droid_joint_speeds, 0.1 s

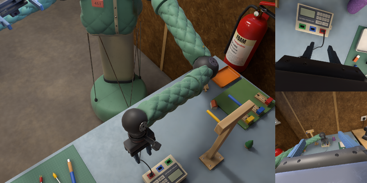R joints 59 58 -21 134 -103 50 28, 635 -199 568, 66 75 -7, 74 -67 -7, 110. L joints 69 31 -60 85 -126 103 80, 936 193 134, 21 16 -96, 60 -80 0, 46. Torso joints 685. Camera 1290 169 1029, -60 0 -80, 0 100 0

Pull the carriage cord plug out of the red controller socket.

[0.00, 0.00, 0.00, 0.00, 0.00, 0.00, 0.00, 0.00, -0.04, -0.01, -0.04, -0.24, -0.06, -0.20, -0.16, 0.64, -0.001]
